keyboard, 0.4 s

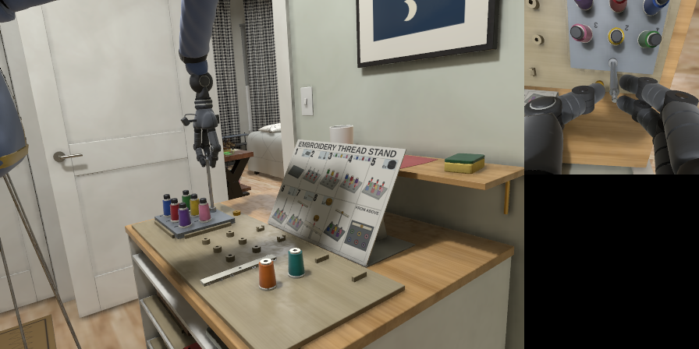R -197 206 1236, 0 100 -1, -56 0 83, 16, tips 0 -20 177, 15 19 178, -15 18 178. Camera 422, -2 21 98, 100 8 0

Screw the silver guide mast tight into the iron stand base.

> a5 w3 q43 x1
